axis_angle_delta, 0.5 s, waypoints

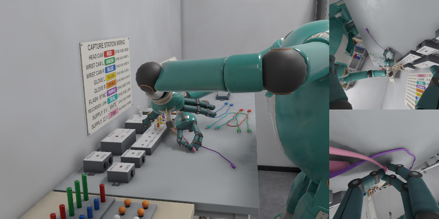R 425 20 818, -32 68 -66, -94 -14 31, 0, tips 0 -6 143, 12 13 146, -12 -2 142. L 411 301 1000, -13 -73 -67, 97 6 -25, 126, tips 0 102 126, 12 -102 129, -12 -102 128. Base. Camera 209 1260 1275, 24 -94 -24, -97 -24 -3

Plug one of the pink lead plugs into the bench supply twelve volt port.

right position: 0.4 -1.8 3.7; rotation: -0.47 -0.76 0.44 8.7; thumb: 0.0 0.8 -0.3; index: 0.0 -1.8 -0.7; middle: 0.0 -0.2 -0.1
left position: 0.0 0.0 0.0; thumb: 0.0 0.1 0.0; index: 0.0 0.0 0.0; middle: 0.0 0.0 0.0
base: 0.0 0.0 0.0
